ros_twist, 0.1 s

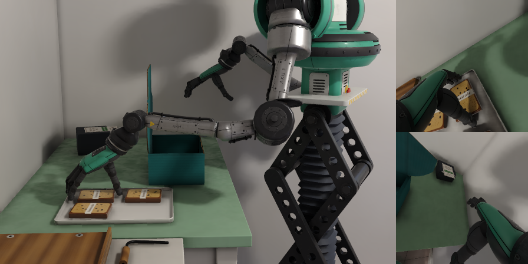R 404 -109 173, 1 -1 -100, 100 9 1, 96, tips 15 -36 106, 21 130 107, 4 130 109, -13 131 105, -31 125 83. L 418 496 23, 8 -10 -99, -83 -56 -1, 96, tips 15 12 123, 21 -107 124, 4 -107 125, -13 -107 122, -28 -105 102. Base. Camera -393 1464 460, 46 -86 -22, -88 -47 0

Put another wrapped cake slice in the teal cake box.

right_twist: {linear: {x: 0.000, y: 0.000, z: 0.000}, angular: {x: 0.00, y: 0.00, z: 0.00}}
right_gripper: {position: 0.096}
right_thumb: {thumb_x: 0.000, thumb_y: 0.000, thumb_z: 0.000}
right_index: {index_x: 0.000, index_y: 0.000, index_z: 0.000}
right_middle: {middle_x: 0.000, middle_y: 0.000, middle_z: 0.000}
right_ring: {ring_x: 0.000, ring_y: 0.000, ring_z: 0.000}
right_little: {little_x: 0.000, little_y: 0.000, little_z: 0.000}
left_twist: {linear: {x: 0.000, y: 0.000, z: 0.000}, angular: {x: 0.00, y: 0.00, z: 0.00}}
left_gripper: {position: 0.096}
left_thumb: {thumb_x: 0.000, thumb_y: 0.000, thumb_z: 0.000}
left_index: {index_x: 0.000, index_y: 0.000, index_z: 0.000}
left_middle: {middle_x: 0.000, middle_y: 0.000, middle_z: 0.000}
left_ring: {ring_x: 0.000, ring_y: 0.020, ring_z: -0.002}
left_little: {little_x: -0.001, little_y: 0.015, little_z: 0.012}
cmd_vel: {linear: {x: 0.000, y: 0.000}, angular: {z: 0.00}}
